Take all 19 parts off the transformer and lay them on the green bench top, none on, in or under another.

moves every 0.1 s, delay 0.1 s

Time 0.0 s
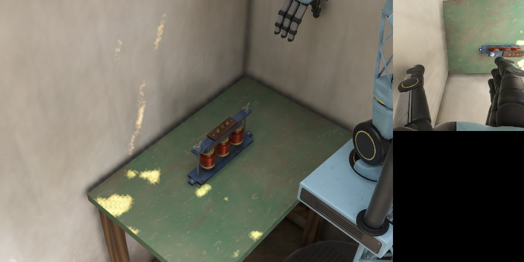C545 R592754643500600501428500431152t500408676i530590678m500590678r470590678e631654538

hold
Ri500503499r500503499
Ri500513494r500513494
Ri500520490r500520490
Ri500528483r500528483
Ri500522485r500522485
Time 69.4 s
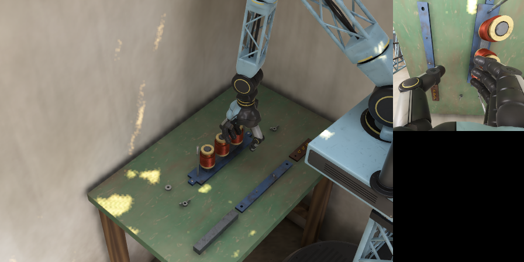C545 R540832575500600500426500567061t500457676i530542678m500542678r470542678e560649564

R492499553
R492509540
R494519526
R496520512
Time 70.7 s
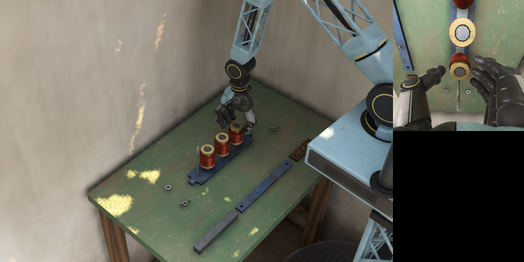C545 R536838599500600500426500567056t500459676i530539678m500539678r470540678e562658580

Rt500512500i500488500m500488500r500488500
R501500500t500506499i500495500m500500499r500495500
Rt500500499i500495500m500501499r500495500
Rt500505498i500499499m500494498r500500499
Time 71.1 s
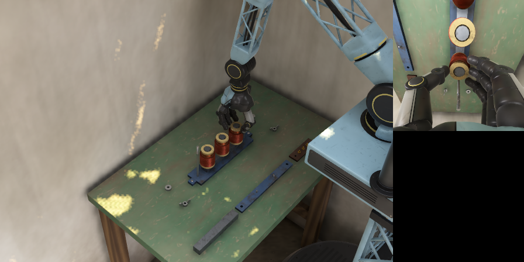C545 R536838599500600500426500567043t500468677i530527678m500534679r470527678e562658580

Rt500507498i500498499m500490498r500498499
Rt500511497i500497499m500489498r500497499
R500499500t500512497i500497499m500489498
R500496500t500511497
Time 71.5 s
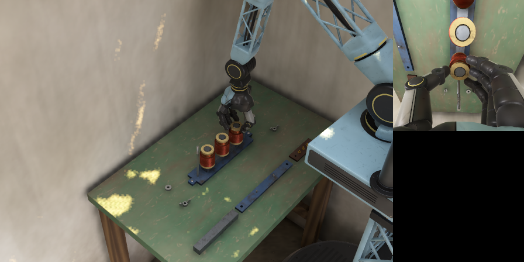C545 R537838599500600500426500567042t500470676i530523677m500535679r470524677e562658580

R500487500t500509498m500488498
R500473500
R504461498m500487497
R510455494
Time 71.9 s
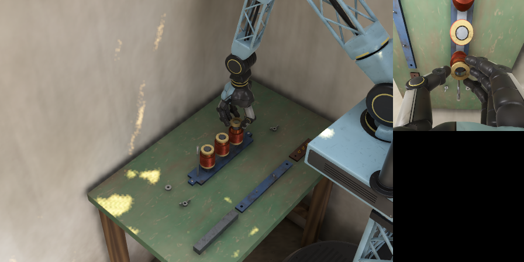C545 R537831599500600500426500567041t500471676i530522677m500536679r470524677e565654578

R523462490
R538478488
R549497490
R553511496
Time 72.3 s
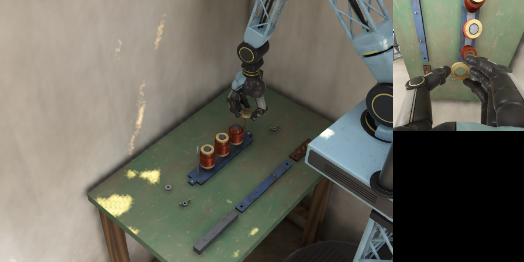C545 R548818595500600501426499567041t500471676i530522677m500536679r470524677e576641572

R549523502
R543533507
R535541509
R527547508
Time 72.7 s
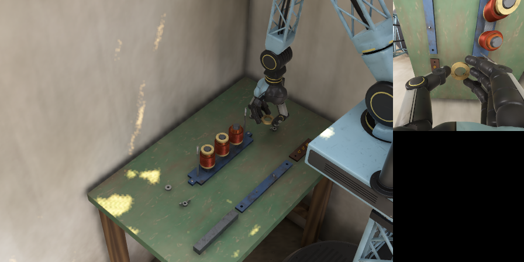C545 R567829596500600500426500567041t500471676i530522677m500536679r470524677e580644581

R520551506
R513553505
R508551504
R505546502
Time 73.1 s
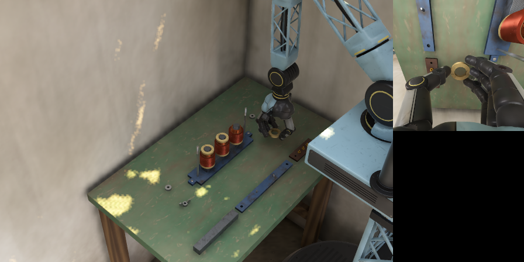C545 R575852599500600499426501567041t500471676i530522677m500536679r470524677e572668600

R502535501
R500522500
R499510500
R500503499
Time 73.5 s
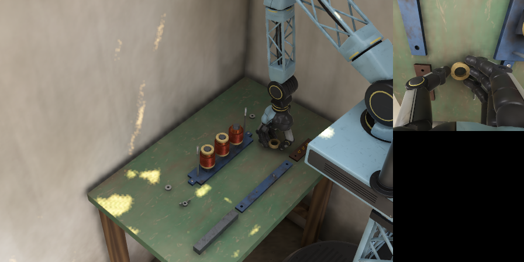C545 R575863599500600500426500567041t500471676i530522677m500536679r470523677e567679604

hold
R501500500
hold
Rt500504499m500493499
R500501500t500499500m500499500
Ri500501500m500501500r500501500
Rt500499500
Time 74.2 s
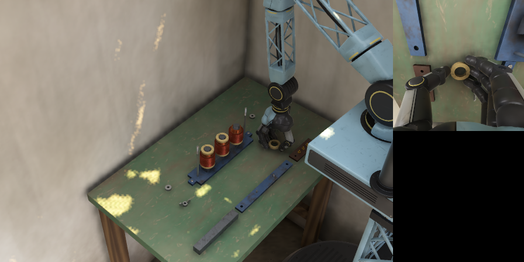C545 R575863599500600500426500567044t500469676i530522677m500537679r470524677e567679604

R500499500i500502500m500501500r500502500
R500497500t500499500i500502500m500502500r500502500
R500486500t500495500i500506500m500505500r500506500
R499471499t500490500i500512501m500508499r500511501
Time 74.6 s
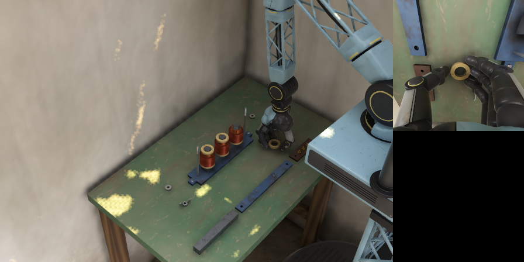C545 R575863599500600500426500567046t500469676i530524677m500538679r470525677e567679604

R494459495t500488500i500515501m500509499r500514501
R486454488i500513501m500506499r500512501
R476457481m500502500
R466464477t500497500m500499500
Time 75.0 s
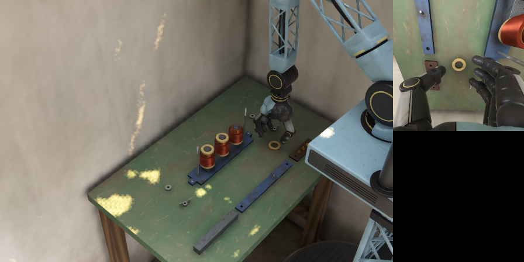C545 R570844595500600500426500567066t500457676i530540678m500547678r470540678e571659592

R458472476m500497500
R452477478i500501500m500497500r500501500
R449482481m500497500
R448486485m500497500
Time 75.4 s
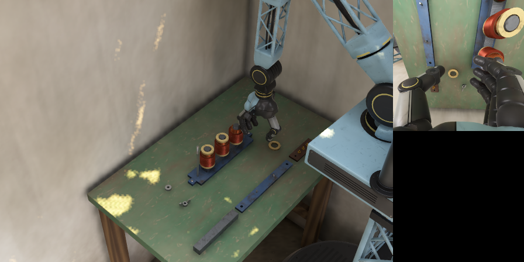C545 R551834586500600500426500567065t500456676i530541678m500544678r470541678e565651574

R445491490
R444495495
R449503499
R460513503
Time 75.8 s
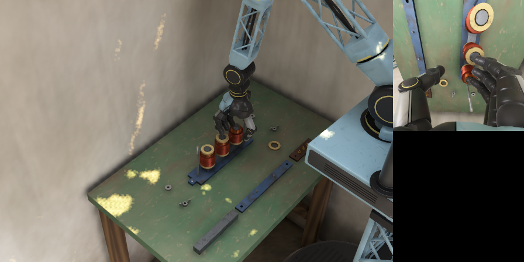C545 R529832583501600500426500567063t500456676i530542678m500542678r470542678e558652565

R474519503500500501500
R489517502
R498510501
R501504500
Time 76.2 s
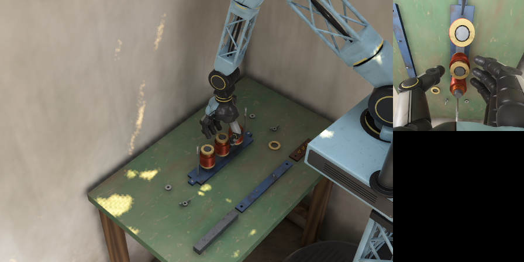C545 R523838584500600500426500567063t500456676i530542678m500542678r470542678e552659566

hold
hold
hold
Rt500504500i500497500m500496500r500496500
Rt500507500i500493500m500493500r500493500
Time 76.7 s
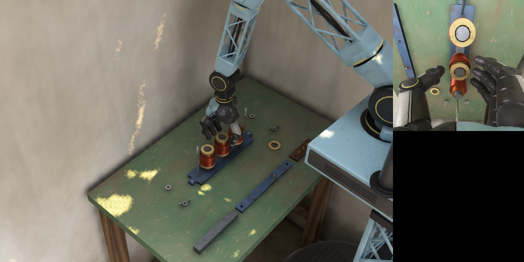C545 R523838584500600500426500567063t500456676i530542678m500542678r470542678e552659566

Rt500510500i500490500m500490500r500490500
Rt500512500i500489500m500489500r500489500
Rt500512500i500488500m500488500r500488500
Rt500500499i500501500m500499499r500501500
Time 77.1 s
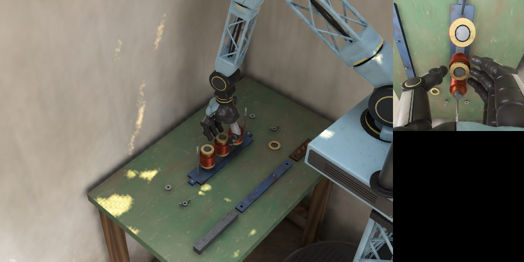C545 R523838584500600500426500567047t500465676i530533678m500535679r470532678e552659566

R501500500t500501498i500503499m500498498r500503499
Rt500505497i500503499m500496498r500502499
R501499500t500507498i500499499
R500496500t500508499i500496500m500492499r500496500
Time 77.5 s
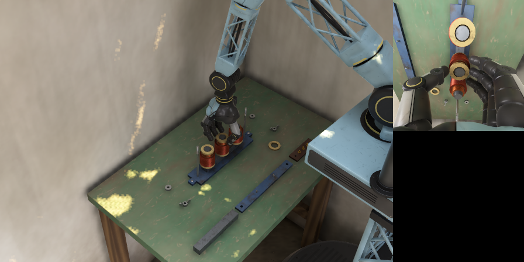C545 R523838584500600500426500567044t500467675i530531677m500534678r470531678e552659566

R500487500
R500474500i500497500m500490498r500497499
R509473494t500507499i500497500m500489498r500497500
R525486484m500488498
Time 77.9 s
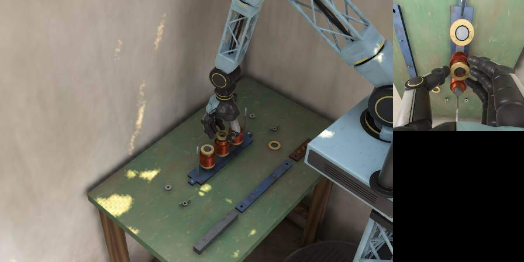C545 R523831584500600500426500567042t500470675i530528677m500535679r470527677e557652564

R538504476t500507498r500498500
R542515476t500508498i500498500m500487498r500498500
R542524479
R538532485
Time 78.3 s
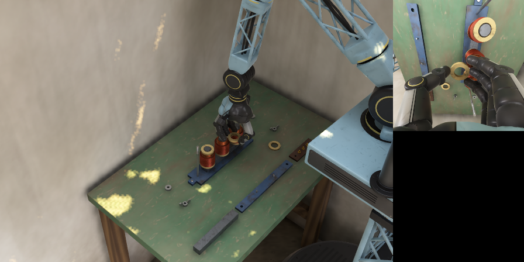C545 R535832576499600500426499567042t500470675i530525677m500535679r470525677e558651563

R531540491
R523546496
R514547499
R506543501
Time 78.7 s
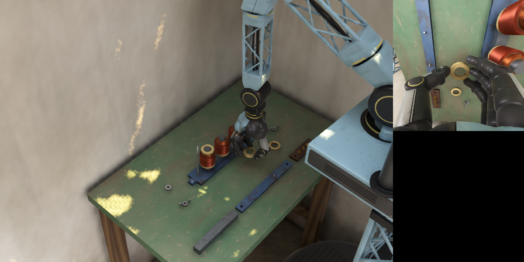C545 R549850571500600500426500567041t500470675i530524677m500535679r470524677e548668573

R502533501
R501521500
R500511500
hold
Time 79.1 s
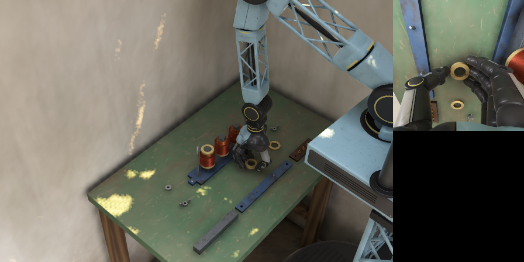C545 R550862572500600500426500567041t500470675i530524677m500535679r470524677e544678576

hold
hold
R501500500t500504499m500493499
R501501500t500501500m500499500
Rt500499500i500501500m500501500r500501500
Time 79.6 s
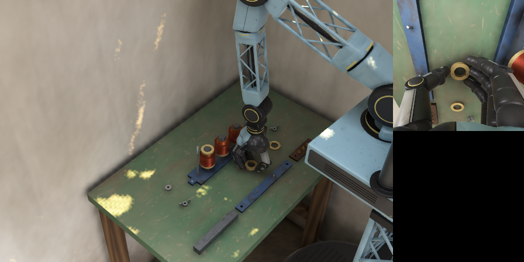C545 R550863572500600500426500567042t500470675i530524677m500535679r470524677e543679577

R500500500t500499500
R500498500t500499500i500502500m500501500r500502500
R500493500t500499500i500502500m500501500r500502500
R500478500t500495500i500506500m500505500r500506500
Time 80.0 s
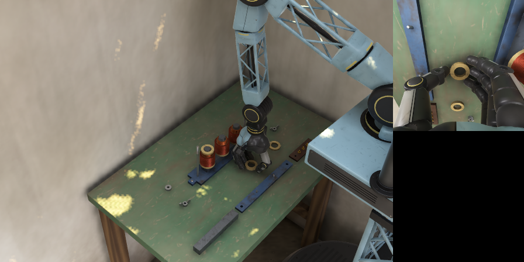C545 R550863572500600500426500567045t500468676i530526677m500537679r470525677e543679577

R499462499t500491500i500511501m500507499r500512501
R493451495t500488500i500514501m500509499r500515501
R485449490t500491500i500511501m500505499
R470456486i500507500m500501499
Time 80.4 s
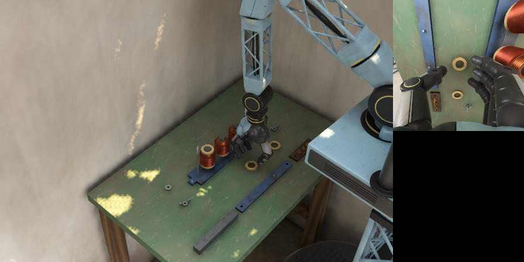C545 R548847571499600500426499567061t500459676i530537678m500544679r470538678e549665571

R458465484m500498500
R448474488m500497500
R443480494
R442487502e493500483
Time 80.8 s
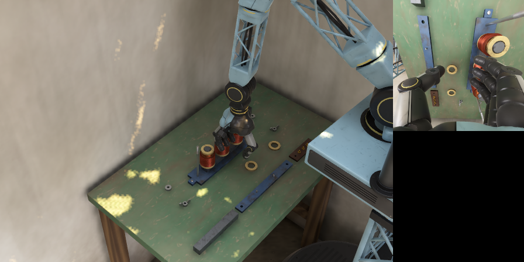C545 R528833565500600500426500567063t500456676i530542678m500543678r470541678e553651553

R444493508e491507492
R457506510e486516500
R472518508e483522505
R488521504
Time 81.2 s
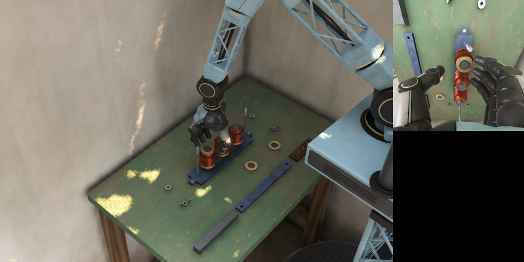C545 R511833568500600500426500567063t500456676i530542678m500542678r470541678e549654551

R496516502
R500508500
R501503500
hold
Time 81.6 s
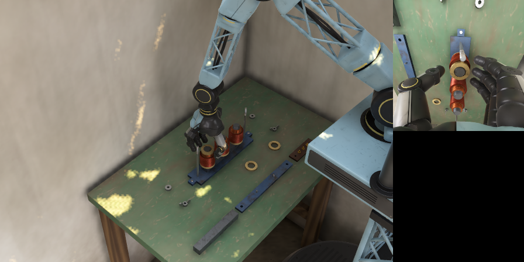C545 R509838569500600500426500567063t500456676i530542678m500542678r470541678e545661553

hold
hold
Rt500502500i500498500m500498500r500498500
Rt500505500i500495500m500494500r500495500
Rt500509500i500492500m500491500r500491500
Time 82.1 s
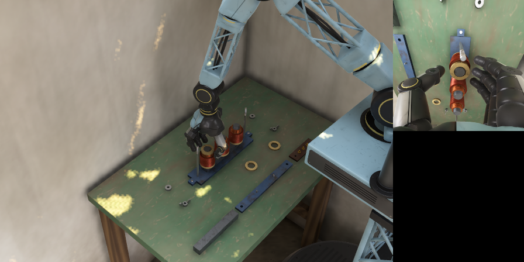C545 R509838569500600500426500567060t500457676i530540678m500540678r470540678e545660553

Rt500511500i500489500m500489500r500489500
Rt500512500i500488500m500489500r500488500
Rt500504500i500498500m500499500r500499500
Ri500502500m500498499r500502500
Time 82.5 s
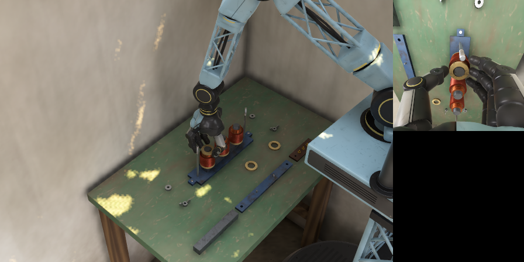C545 R509838569500600500426500567043t500467676i530529678m500534679r470529678e545660553

Rt500503498i500502499m500496498r500501499
Rt500506498i500499499m500493498r500498499
R501497500r500497499
R501492500t500508498i500496499m500491498r500495499
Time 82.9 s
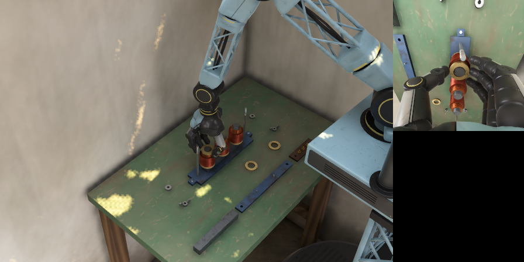C545 R509838569500600500426500567043t500468675i530531677m500534678r470529677e545660553

R500480500
R501467499m500490499
R504457494i500498500m500489498r500498500
R510456486
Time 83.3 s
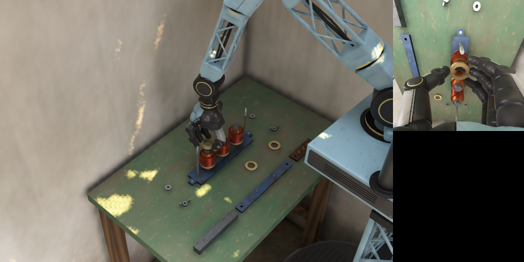C545 R510826568499600500426499567042t500469675i530527676m500535679r470525677e552651550

R515470471
R516487457
R512505449
R506516449
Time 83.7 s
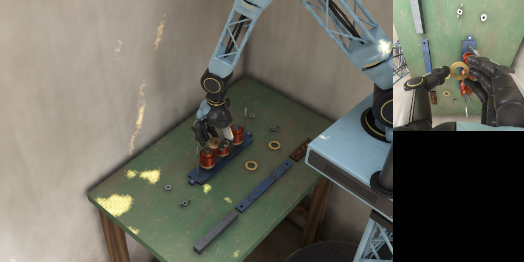C545 R515819555499600500426499567042t500469675i530527677m500535679r470525677e557643542

R501529455
R497537462
R495545470
R495549476
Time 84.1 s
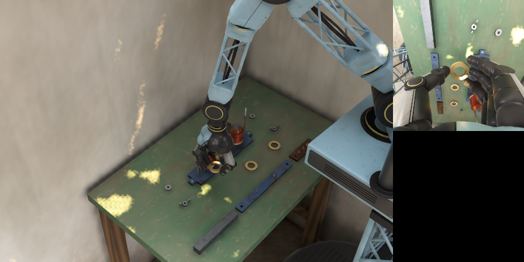C545 R515831538500600500426500567042t500469675i530526677m500535679r470525677e549649531

R497552483500500500500
R497552490
R498549494
R499542497
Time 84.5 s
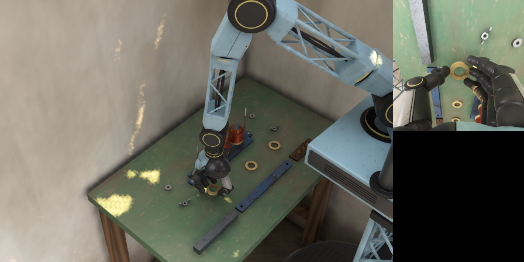C545 R513852531501600500426500567042t500469675i530526677m500535679r470525677e534667527

R500528499
R501516500
R500506501
hold
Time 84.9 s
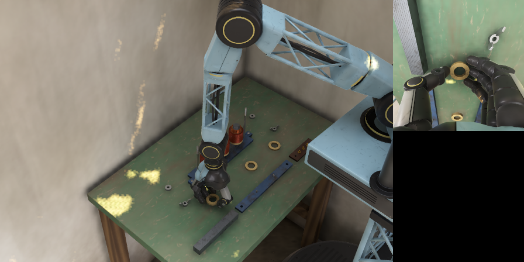C545 R513863531500600500426500567042t500469675i530526677m500535679r470525677e528679528

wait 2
R500500500t500504499m500494499
R500501500t500501500m500499500
Rt500499500i500501500m500501500r500501500
hold
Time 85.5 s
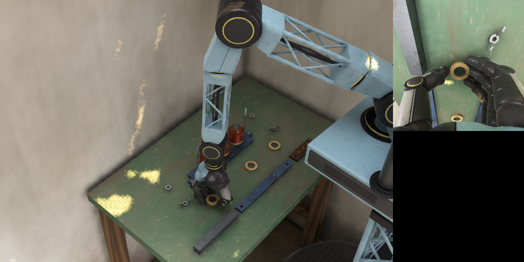C545 R513863531500600500426500567043t500469675i530526677m500535679r470525677e527680528

R500498500t500499500i500502500m500501500r500502500
R501493500t500498500i500502500m500501500r500502500
R502478502t500494500i500506500m500505500r500506500
R505464506t500490500i500510501m500507499r500513501
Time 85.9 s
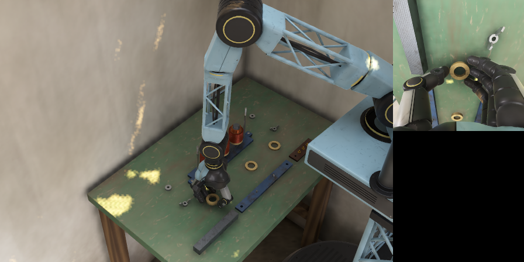C545 R513862531500600500426500567047t500467675i530528677m500537679r470527677e528679528

R510454514t500488500i500513501m500509499r500515501
R516453521t500488500i500514501m500510499r500516501
R521458531t500491501i500511501m500507500
R525465537m500503500
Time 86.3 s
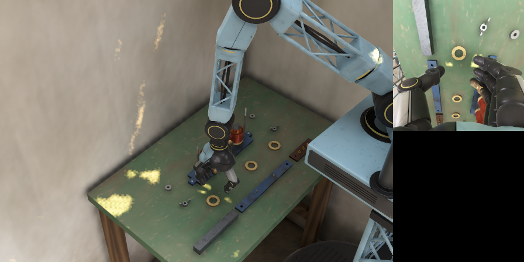C545 R518843537499600500426499567069t500455675i530543678m500547678r470543678e537663531

R526473544i500503500m500499500r500503500
R525479547
R523485550m500499500
R522489552
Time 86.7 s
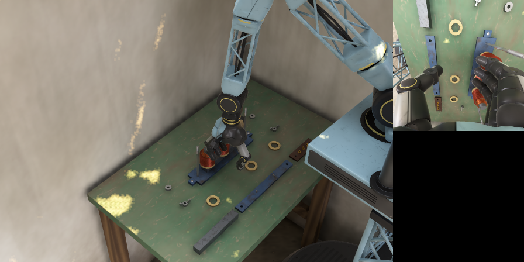C545 R528833555500600500426500567073t500451676i530547678m500548678r470547678e550651544

R519493555
R516496556
R512500557
R509505556
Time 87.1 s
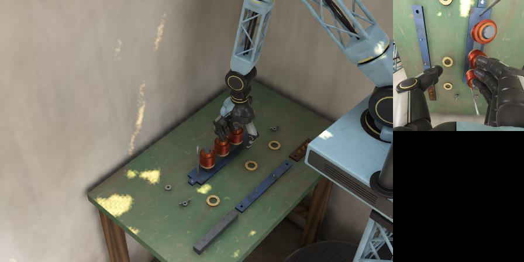C545 R535830577500600500426500567073t500451676i530547678m500548678r470547678e559649561

R504514553
R500523547
R498533529
R499537511
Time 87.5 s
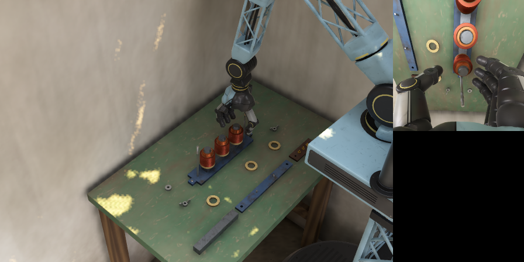C545 R537839599500600500426501567073t500451676i530547678m500548678r470547678e562659580

R500530500
R500518499
R500507499
hold
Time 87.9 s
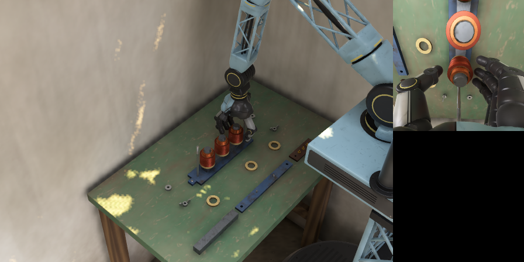C545 R537848599500600500426500567073t500451676i530547678m500548678r470547678e557666583

R500500499
hold
Rt500502500i500498500m500498500r500498500
Rt500505500i500495500m500495500r500495500
Rt500509500i500491500m500491500r500491500
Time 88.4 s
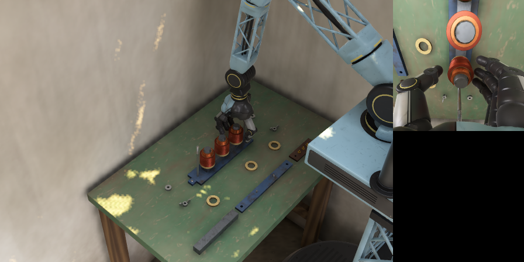C545 R537848599500600500426500567072t500451676i530547678m500547678r470547678e557666583

Rt500511500i500489500m500489500r500489500
Rt500512500i500488500m500488500r500488500
Rt500512500i500488500m500501500r500488500
Rt500504500i500498500m500499500r500498500
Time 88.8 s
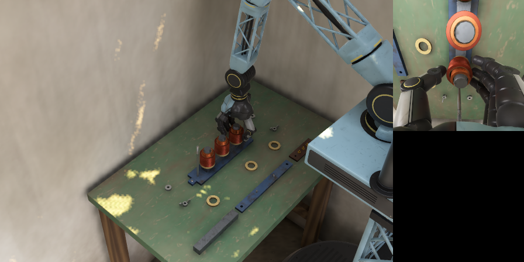C545 R537848599500600500426500567054t500461676i530536678m500539678r470536678e557666583

Rt500506498i500500499m500495499r500500499
Rt500510496i500499499m500488498r500498499
Rt500516495i500495498m500486497r500494498
hold
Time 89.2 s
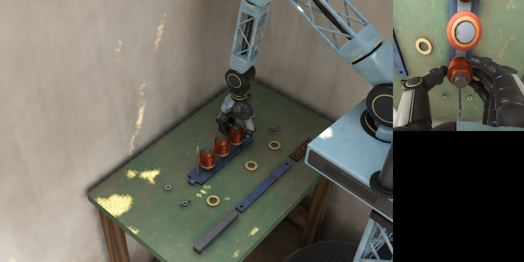C545 R537848599500600500426500567052t500465676i530532677m500541679r470532678e557666583

R500497500t500516496i500494499m500483497r500494499
R500493500m500481497
R500479500t500516496i500496500m500480496r500495499
R500465500
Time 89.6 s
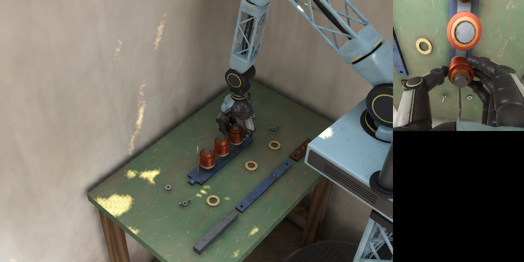C545 R537847599500600500426500567051t500467675i530527676m500542679r470527677e558665583

R500451501
R500446500
R500446503
R499455506
